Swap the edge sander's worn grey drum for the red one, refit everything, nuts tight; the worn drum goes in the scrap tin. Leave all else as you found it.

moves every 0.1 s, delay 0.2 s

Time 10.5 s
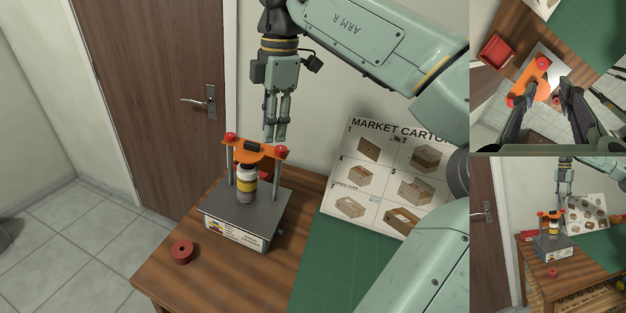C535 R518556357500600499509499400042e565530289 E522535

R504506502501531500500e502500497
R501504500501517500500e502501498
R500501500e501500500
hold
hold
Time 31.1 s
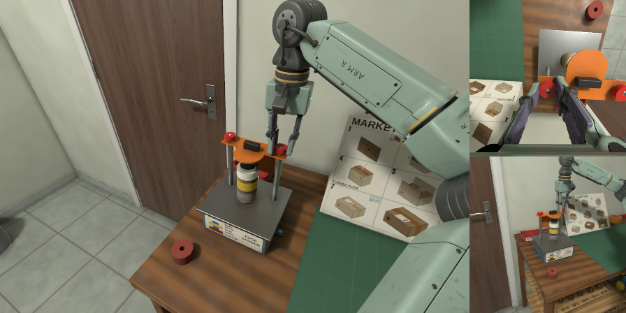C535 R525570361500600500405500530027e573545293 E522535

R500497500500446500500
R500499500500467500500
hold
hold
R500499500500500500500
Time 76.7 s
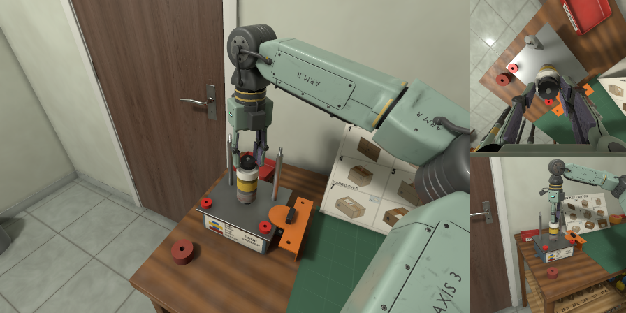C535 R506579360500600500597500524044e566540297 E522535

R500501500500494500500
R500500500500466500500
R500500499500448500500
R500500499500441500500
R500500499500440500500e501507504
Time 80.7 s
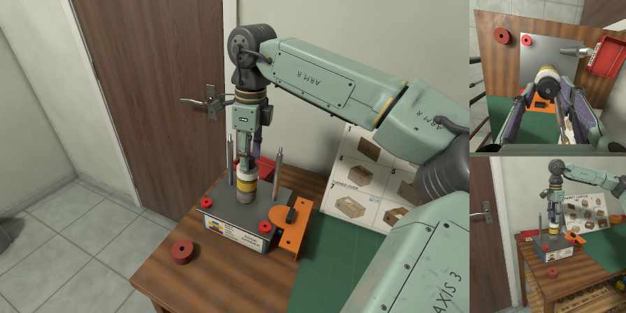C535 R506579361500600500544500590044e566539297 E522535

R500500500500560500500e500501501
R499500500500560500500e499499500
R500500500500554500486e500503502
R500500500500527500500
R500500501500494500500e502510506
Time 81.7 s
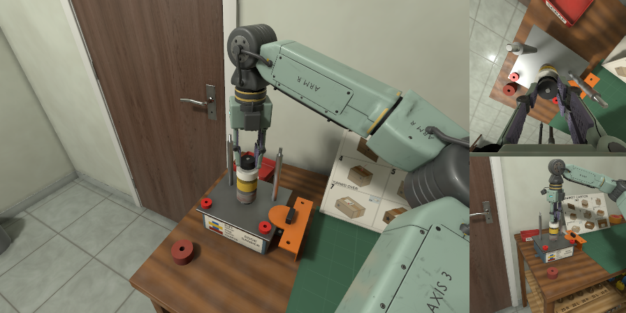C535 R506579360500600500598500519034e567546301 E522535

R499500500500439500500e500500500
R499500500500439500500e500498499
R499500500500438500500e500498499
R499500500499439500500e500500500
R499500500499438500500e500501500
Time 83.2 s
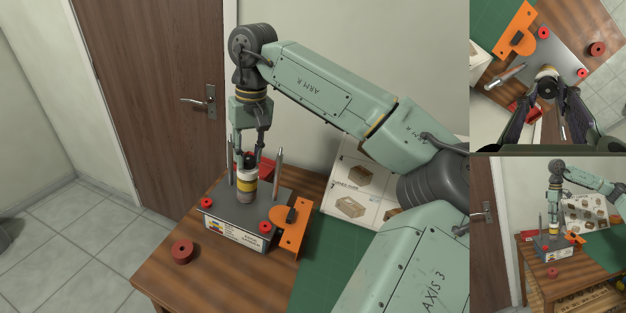C535 R506578361500600500408500462034e567550302 E522535

hold
hold
R500499500500509500510
R500500500500520500500
R500501500500536500500
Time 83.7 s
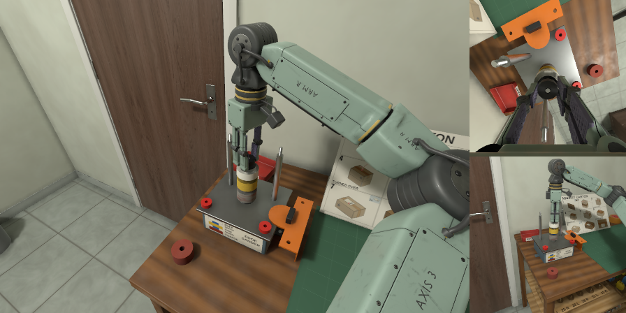C535 R506578361500600500424500435034e567552304 E522535

R500501500500551500500
R500500499500558500500
R500500499500559500500e498478488
R500500500500559500500
R500500500500559500500e498486492
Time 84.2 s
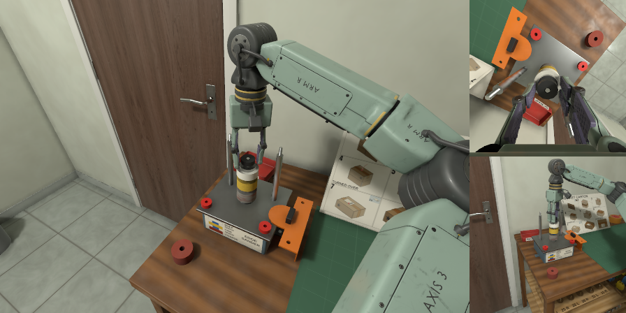C535 R506578361500600500400500503044e567546301 E522535

R500500500500559501500e499493495
R500500500500560501500e501500499
R500500500500560500500e500499499
R499500500500560500500e500501501
R500500499500560500500e500500500
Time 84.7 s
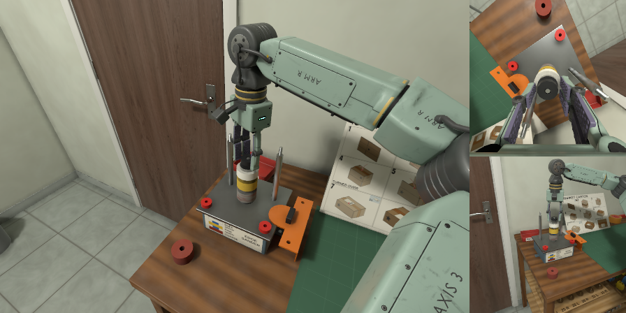C535 R506578361500600500457500590044e566540297 E522535

R500500500500560500500e500499500
R500500500500559500500e500501501
R499500500500561500500e499498499
R500500500500561500500e500501500
R500499500500560500500e500500500
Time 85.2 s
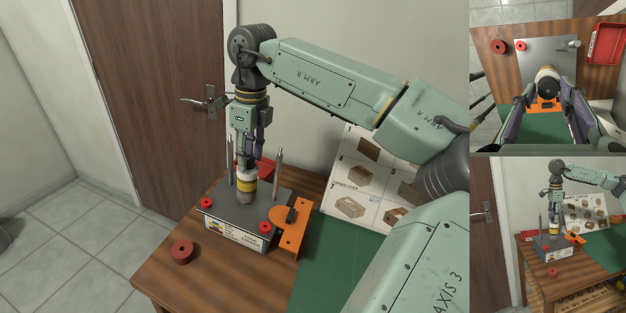C535 R506579361500600500562500579044e566540297 E522535

R500500501500559500500e500500500
R500500501500554500486e501505503
R500500500500528500500e502511506
R500500500500495500500
R500501500500466500500
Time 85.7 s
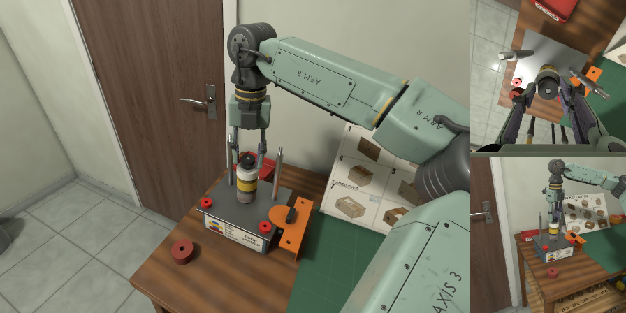C535 R506578361500600500598500482044e566540297 E522535

R499500500500448500500
R499500500500441500500
R499500500500439500500e501508504
R499500499500440500500e501499499
R499500499500441500500e500498499
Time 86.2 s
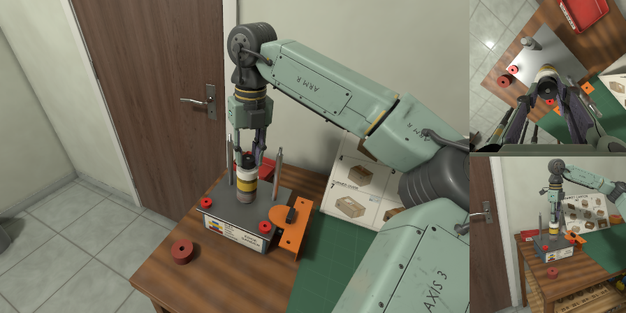C535 R506578361500600500591500541033e567548302 E522535

R500500499500441500500e500500500
R500500500500439500500e500501500
R500500500500438500500e500500500
R500500500500440500500e500501501
R500500500500439500500e500498499
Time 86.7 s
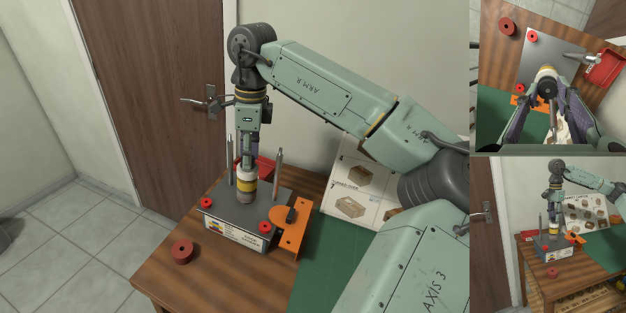C535 R506578361500600500504500600033e567548302 E522535

R500500500500440500500e500501500
R500500500500440500500e500499500
R500500500499441500500e500501501
R500499500500441500500e499498500
R500499500500440500500e499502502
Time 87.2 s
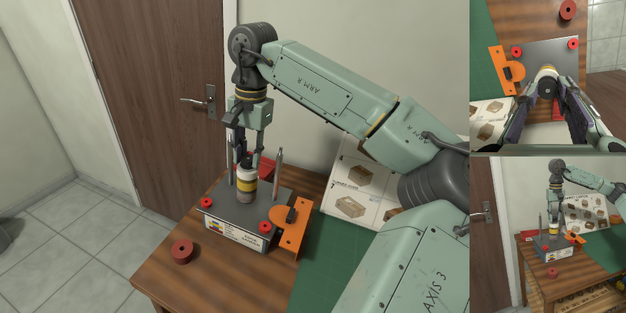C535 R506578361500600500412500548033e567548302 E522535

R500498500500440500500
R500497500500444500500
R500497500500465500500
hold
hold
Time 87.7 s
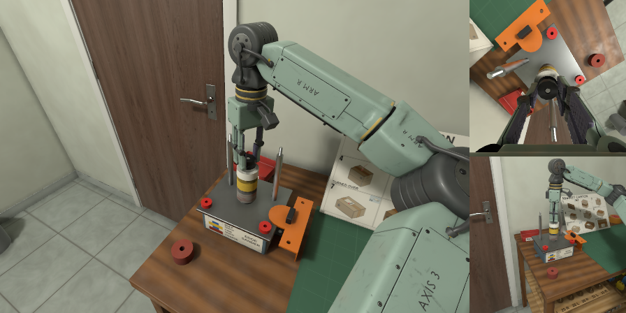C535 R506578360500600500416500445033e567552304 E522535

hold
R500499500500508500511
R500500500500519500500
R500501500500537500500
R500501500500552500500e500482490
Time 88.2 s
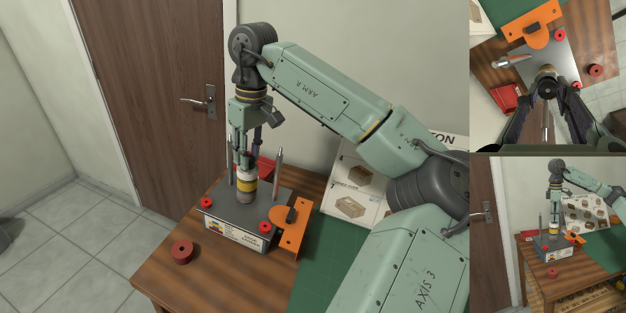C535 R506578361500600500421500439034e567553304 E522535

R500500500500557500500
R500500500500560500500
R500500500500561500500
R500500499500560500500
R500500499500560500500e498490494
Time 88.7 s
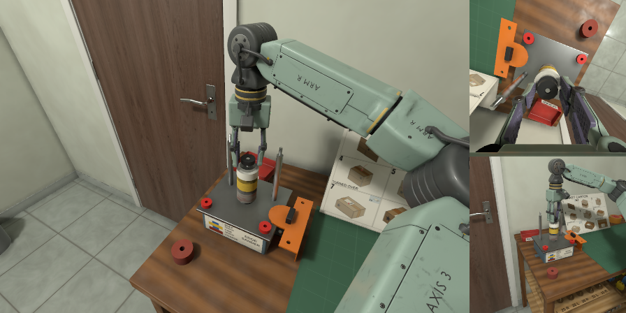C535 R506578361500600500403500524044e567544300 E522535

R500500500500560500500e500499499
R499500500500559500500e500501501
R500500500500560500500e501503501
R500500500501560500500e501502501
R500500500501560500500e500499499
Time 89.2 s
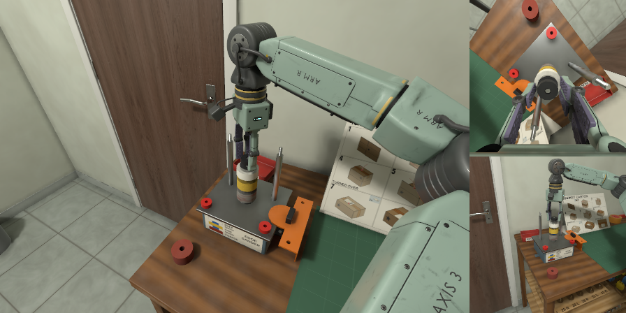C535 R506578360500600500478500598044e566539297 E522535

R500499500500559500500e500501500
R500500500500559500500e500499499
R499500501500560500500e500500501
R500500500500560500500e500499500
R500500500500560500500e500500500
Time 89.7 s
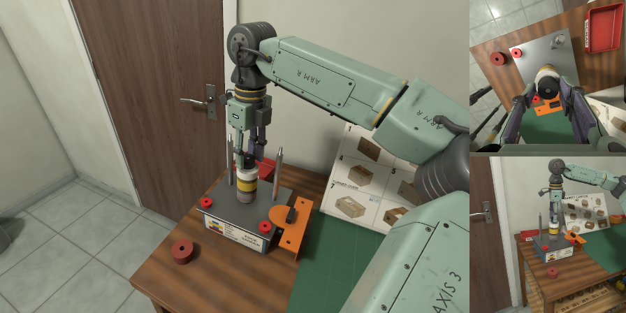C535 R506578361500600500578500563044e566539297 E522535

R500500500500555500486e500500499
R500500500500526500500
R500500500500494500500
R500500500500466500500
R499500500500449500500
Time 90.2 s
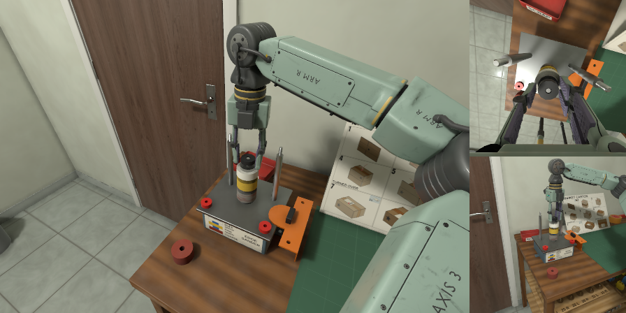C535 R506578361500600500597500477039e566539297 E522535

R499500500500441500500
R499500500500440501500e502515508
R499500500500439501500e501509505
R499500500500439500500e500502501
R499500500500439500500e500502501
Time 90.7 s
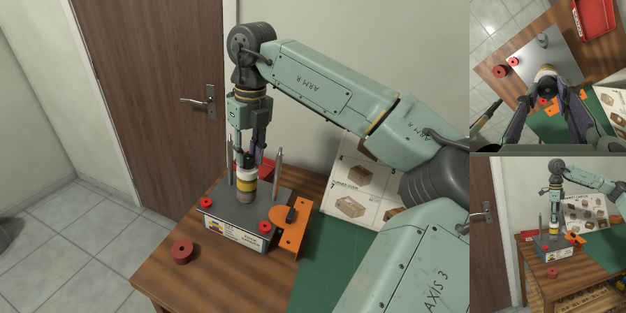C535 R506578360500600500580500559033e567547301 E522535

R499500500500440500500e500500500
R499500500500440500500e500502501
R499500500500440500500e500498499
R499500500499440500500e500501501
R499500499499441500500e500499499
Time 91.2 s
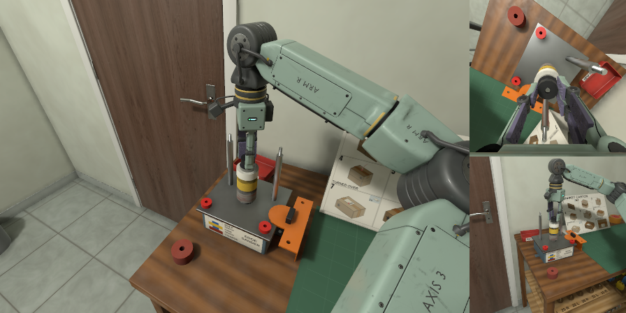C535 R506578361501600500482500598033e567548302 E522535

R499500499499439500500e500503501
R500500499500439500500e500499499
R500499500499441500500e500502501
R500499500499441500500e499498500
R500498500500439500500
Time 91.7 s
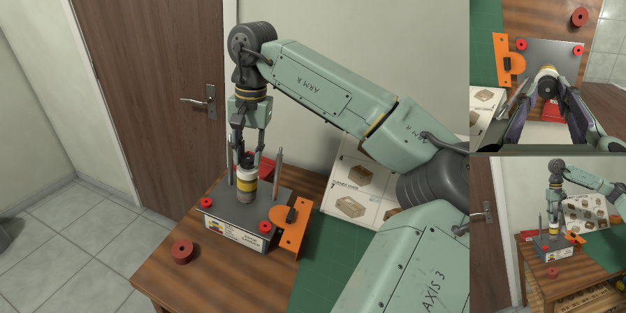C535 R506578361500600501404500526033e567548301 E522535

R500497500500443500500e499508506
R500499500500464500500
R500500500500488500500
R500500500500498500500
R500500500
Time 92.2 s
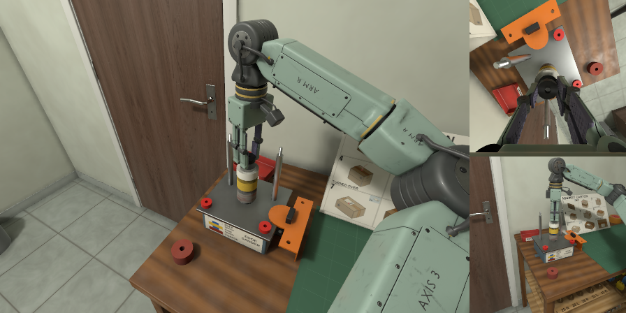C535 R506577361500600500423500437033e567550303 E522535

R500499500
R500495500500504500500
R499488499500509500500
R498481497500516500500
R497478495500524499500
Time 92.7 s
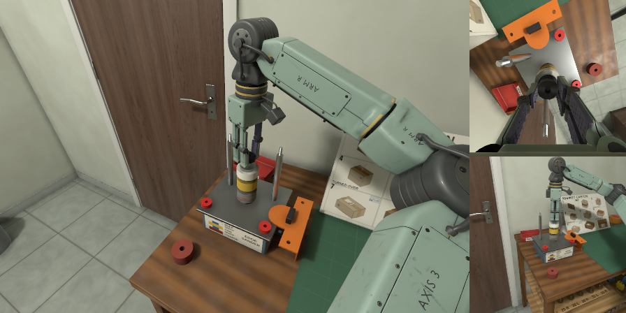C535 R506576361500600500421500438033e567550303 E522535

R494486489500529500500
R491500483500532500500
R487516477500536500500
R485530474500538500500e509492483
R486543476500535500500e511497485
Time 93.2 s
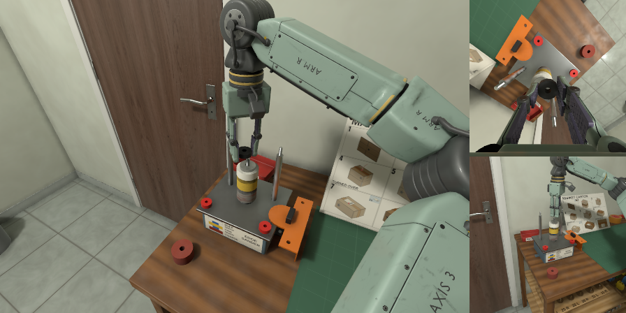C535 R503570355500600500401500483033e565542300 E522535

R490551481500527501500e512514496
R494555489499516501500e513531506
R497555495499508501500
R498545498
R499534499
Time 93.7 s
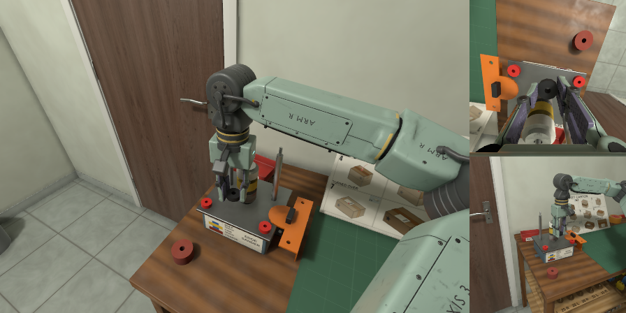C535 R497595345500600500405500531033e571546296 E522535

R500521500
R501513500
R500505500
R500501500
hold
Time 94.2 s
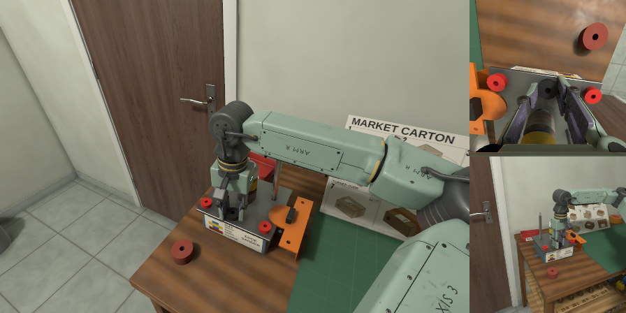C535 R497609345500600500405500532033e574554297 E522535

hold
R500500500500500500513
hold
hold
hold
hold
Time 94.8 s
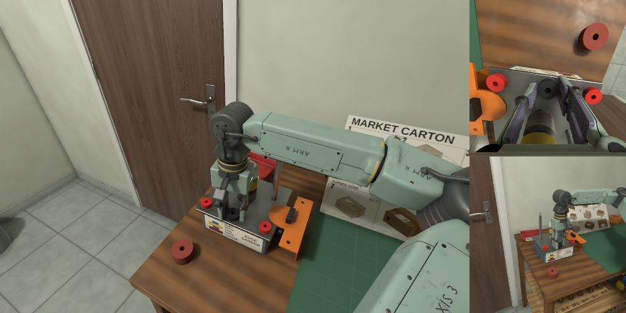C535 R497609345500600500405500532041e574554297 E522535

hold
R500496500500500500508
R500489500
R501477501
R501463502
R504451507
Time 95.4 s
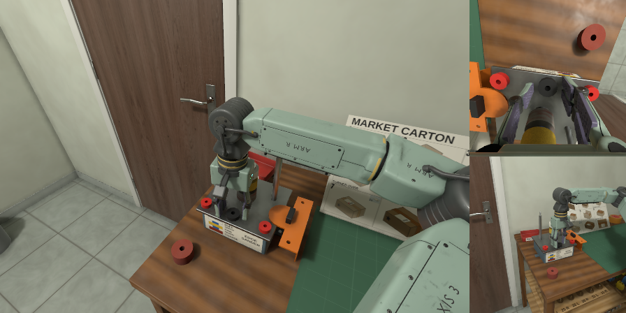C535 R497606345500600500405500532054e573553297 E522535

R508443515
R513447523
R517458529
R516477527
R513496522
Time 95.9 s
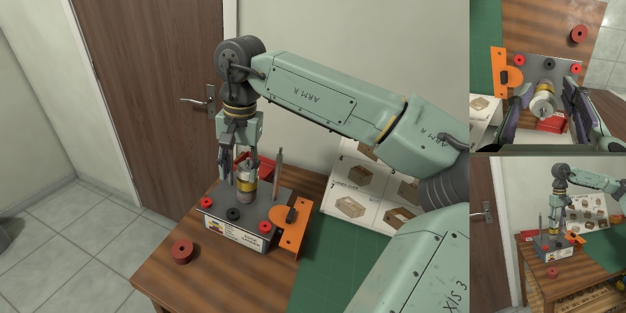C535 R501580352500600500405500532054e569544297 E522535

R508510514
R504515507
R501513502501500500479
hold
hold
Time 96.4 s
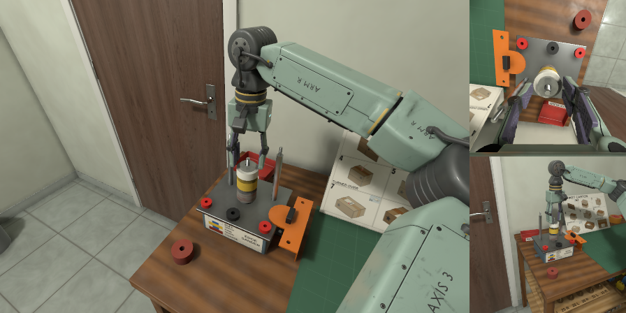C535 R506581361500600500405500532054e567545300 E522535

R500500500
hold
hold
hold
hold
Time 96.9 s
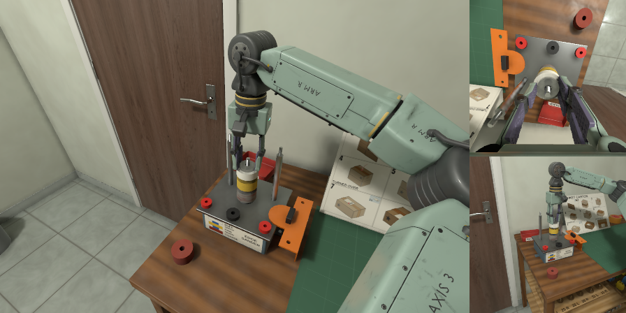C535 R506581361500600500405500532038e568545299 E522535

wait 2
R500494500500506500500
R500486500500515500500
R500475499500527500500
R500470497500536500500
R500477490500537500500e497484491
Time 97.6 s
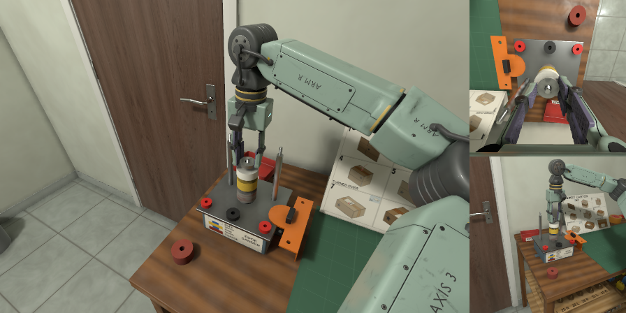C535 R506577360500600500411500546038e567543299 E522535

R501489482500537500500e504491487
R501508473500537500500e514504485
R501523466500540500500e520508480
R502538466499544500500e523513480
R501549470499550501500e522518484
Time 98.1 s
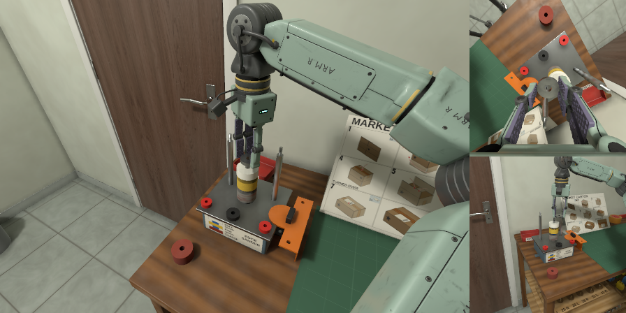C535 R506572351500600501462499592038e568537292 E522535

R501557479499551501500e519526492
R500557488500549500500e513521496
R500547496500539500500e509522502
R500536498500529500500e507520504
R500526499500519501500
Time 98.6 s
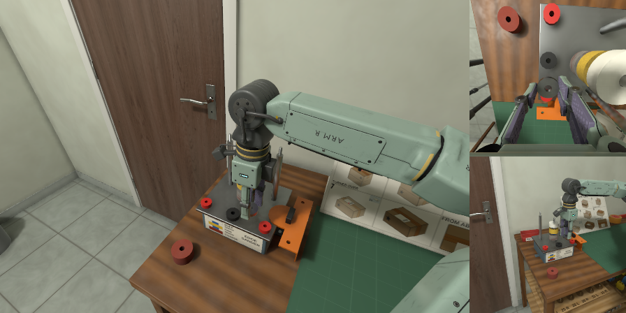C535 R507600339501600500547500588038e578546285 E522535

R500515500500509500500
R500505500500503500500
hold
hold
R500500500500500500514
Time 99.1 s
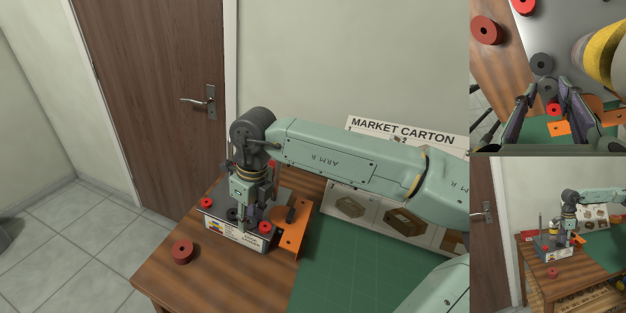C535 R507609339500600500566500575038e580552287 E522535

hold
hold
hold
hold
hold
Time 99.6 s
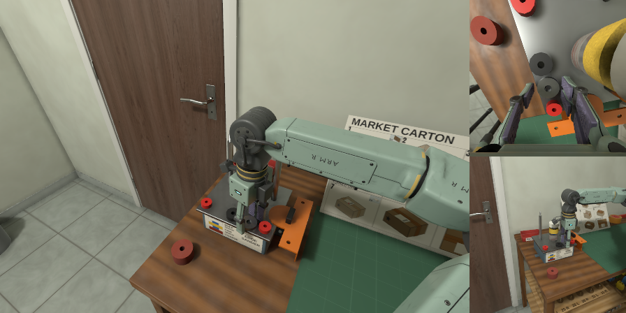C535 R507609339500600500567500575052e580552287 E522535

R500499500500500500518
R500494500
R500487500
R500476501
R500464501
R500453501
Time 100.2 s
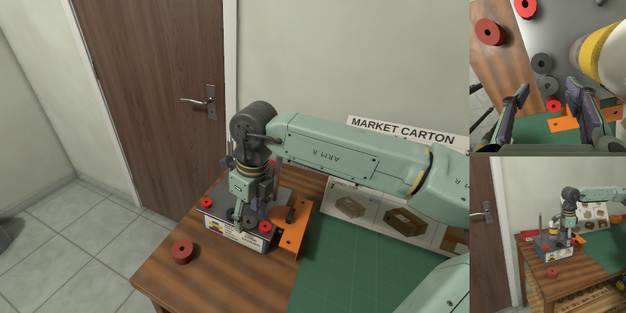C535 R507605339500600500566500575069e580551286 E522535

R500445503
R499445510
R499454519
R499467529
R498482535
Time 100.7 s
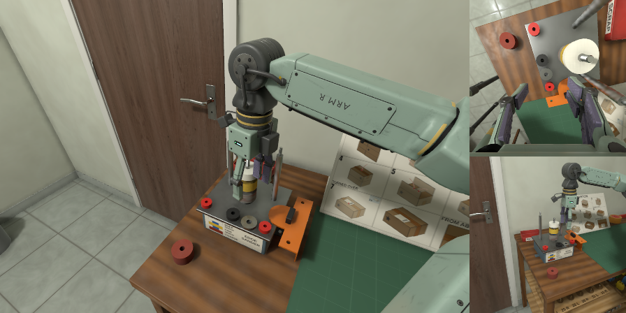C535 R506579343500600500566500575070e575541286 E522535

R499499534
R499514528
R500527520
R500533512
R500529506
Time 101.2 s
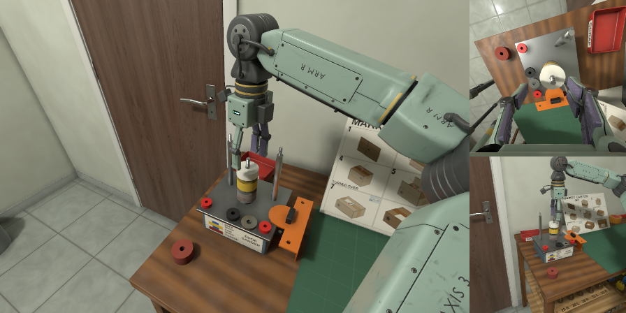C535 R506576358500600499566501575070e566538296 E522535

R500518502501500500479
R500508500
hold
hold
hold
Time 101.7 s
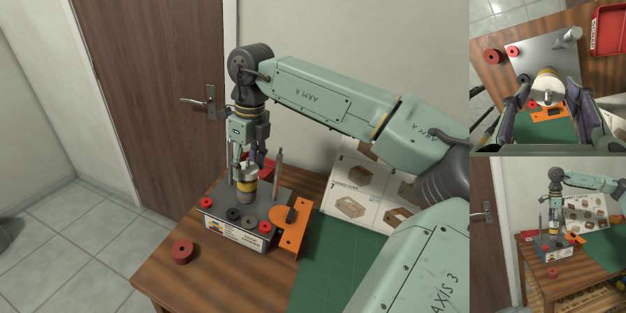C535 R506587361500600500566500575060e568543298 E522535

hold
hold
hold
R500494500
R500486500
R500473500500501500500
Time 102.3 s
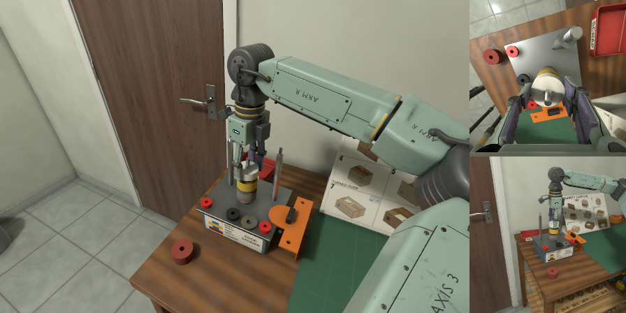C535 R506587361500600500566500575053e568543298 E522535

R500464499
R498461496500504500500
R497466493500507500500
R494481487500512500500e497490495
R492499481500517500500e505504497
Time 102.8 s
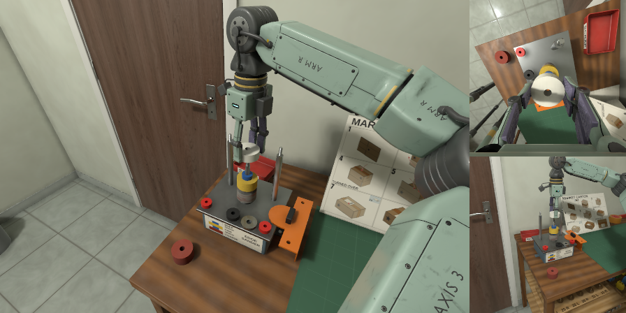C535 R505570360500600500570500572053e564537297 E522535

R489517473500523500500e511509494
R486531468499527500500e515515495
R485539466499529500500e515513493
R484546465500530501500e515516494
R486549467500529501500e513519497
